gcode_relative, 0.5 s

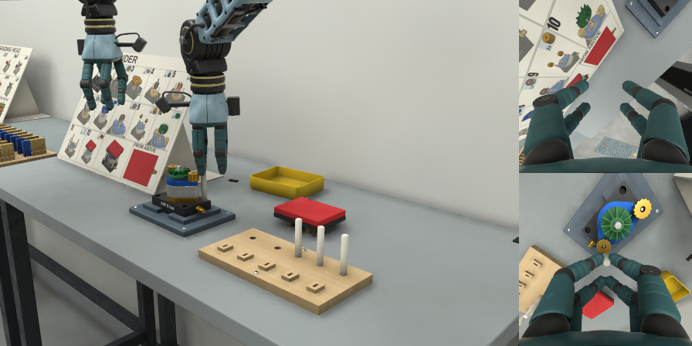R 407 -102 982, 3 1 -100, 70 71 3, 4, tips 18 -9 131, 19 12 131, -19 6 130, -19 -5 130. L 374 190 1069, 0 0 -100, -79 -61 0, 44, tips 19 30 131, 19 -30 131, -19 -31 131, -19 30 131. Base. Camera -198 -835 1258, 67 68 -29, 71 -70 -1

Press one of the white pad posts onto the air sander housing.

T1 G91 G1 X0.9 Y0.1 Z-2.5 A0.0 B0.0 C0.0 S0.0
T1 M100 (thumb) 0.0 17.5 -12.8
T1 M100 (index) 0.0 -25.7 -25.6
T1 M100 (middle) 0.0 -24.9 -23.3
T1 M100 (ring) 0.0 24.8 -23.2
T2 G91 G1 X0.0 Y0.0 Z0.0 A0.0 B0.0 C0.0 S44.0
